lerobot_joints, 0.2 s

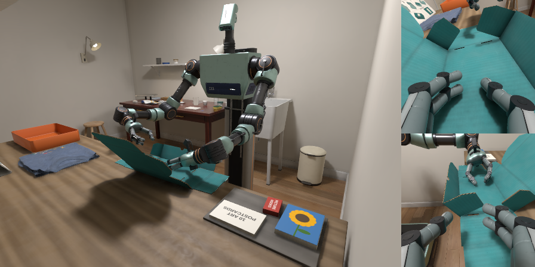R joints 26 21 74 84 -97 5, 552 -185 891, 4 90 -44, 100 -2 5, 45, tips 0 -32 146, 12 30 147, -12 30 146. L joints 33 1 57 64 -83 -15, 617 39 829, 13 -88 -46, -96 1 -28, 27, tips 0 28 148, 12 -17 146, -12 -15 146. Torso joints 672. Base. Camera 1211 644 1230, -77 -57 -29, -59 81 -2
{"right_j1.pos": 25.7, "right_j2.pos": 21.0, "right_j3.pos": 74.1, "right_j4.pos": 84.1, "right_j5.pos": -97.2, "right_j6.pos": 5.1, "right_grip.pos": 36, "right_thumb_x.pos": 0.0, "right_thumb_y.pos": -32.0, "right_thumb_z.pos": 145.5, "right_index_x.pos": 11.5, "right_index_y.pos": 29.8, "right_index_z.pos": 146.9, "right_middle_x.pos": -11.5, "right_middle_y.pos": 30.4, "right_middle_z.pos": 146.5, "left_j1.pos": 33.0, "left_j2.pos": 1.0, "left_j3.pos": 56.9, "left_j4.pos": 63.5, "left_j5.pos": -83.0, "left_j6.pos": -15.1, "left_grip.pos": 22, "left_thumb_x.pos": 0.0, "left_thumb_y.pos": 28.3, "left_thumb_z.pos": 147.8, "left_index_x.pos": 11.5, "left_index_y.pos": -17.2, "left_index_z.pos": 146.5, "left_middle_x.pos": -11.5, "left_middle_y.pos": -15.0, "left_middle_z.pos": 145.6, "t1.pos": 671.7, "forward.pos": 0.0, "left.pos": 0.0, "turn_left.pos": 0.0}

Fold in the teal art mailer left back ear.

{"right_j1.pos": 35.8, "right_j2.pos": 14.8, "right_j3.pos": 71.9, "right_j4.pos": 69.8, "right_j5.pos": -106.2, "right_j6.pos": 10.2, "right_grip.pos": 32, "right_thumb_x.pos": 0.0, "right_thumb_y.pos": -29.5, "right_thumb_z.pos": 145.5, "right_index_x.pos": 11.5, "right_index_y.pos": 28.8, "right_index_z.pos": 146.9, "right_middle_x.pos": -11.5, "right_middle_y.pos": 29.3, "right_middle_z.pos": 146.5, "left_j1.pos": 29.9, "left_j2.pos": 3.0, "left_j3.pos": 63.5, "left_j4.pos": 64.1, "left_j5.pos": -83.0, "left_j6.pos": -4.9, "left_grip.pos": 51, "left_thumb_x.pos": 0.0, "left_thumb_y.pos": 42.3, "left_thumb_z.pos": 145.8, "left_index_x.pos": 11.5, "left_index_y.pos": -35.2, "left_index_z.pos": 146.5, "left_middle_x.pos": -11.5, "left_middle_y.pos": -34.9, "left_middle_z.pos": 146.0, "t1.pos": 671.9, "forward.pos": 0.2, "left.pos": 0.1, "turn_left.pos": 0.0}
